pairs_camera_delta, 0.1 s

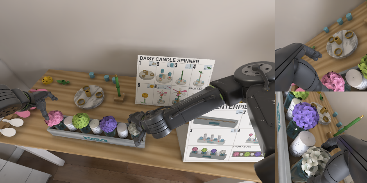R -6 163 575, 0 66 75, -60 -60 52, 59, tips 12 5 104, 20 77 105, 6 76 105, -8 34 54, -18 33 49. L -362 67 532, 0 65 76, 13 75 -65, 81, tips 12 10 103, 20 -86 105, 5 -88 105, -8 -34 55, -18 -33 50. Base. Head -6 49. Camera 671, 0 -66 -75

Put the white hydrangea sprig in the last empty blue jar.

R: position x=+0 y=-2 z=-2 grip=+1 thumb thumb_x=+0 thumb_y=-1 thumb_z=+0 index index_x=+0 index_y=+1 index_z=+0 middle middle_x=+0 middle_y=+1 middle_z=+0 ring ring_x=+0 ring_y=+0 ring_z=+0 little little_x=+0 little_y=+0 little_z=-1 | L: position x=+0 y=+0 z=+0 thumb thumb_x=+0 thumb_y=+0 thumb_z=+1 index index_x=+0 index_y=-1 index_z=-1 middle middle_x=+0 middle_y=+0 middle_z=+0 ring ring_x=+0 ring_y=+0 ring_z=-1 little little_x=+0 little_y=+0 little_z=+0 | base forward=+0 left=+0 turn_left=+0.0 | head pan=+0.1 tilt=+0.0
